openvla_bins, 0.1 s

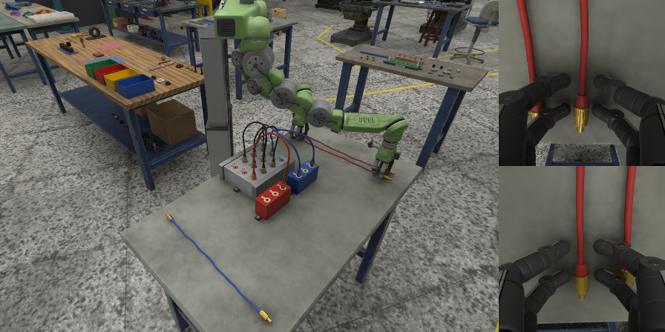R 601 34 1332, 3 80 60, 70 -44 56, 24, tips 18 -19 146, 18 20 146, -18 21 147, -18 -21 147. L 269 -158 1591, 0 79 61, -70 44 -57, 23, tips 18 19 146, 18 -20 146, -18 -20 146, -18 20 146. Base. Camera 852, -1 -80 -60

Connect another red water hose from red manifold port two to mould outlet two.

128 128 128 128 128 128 56 128 127 128 128 128 128 128 128 128 128 128 128 128 128 128 128 128 128 65 128 128 128 128 127 129 128 128 128 128 129 128 128 128 128
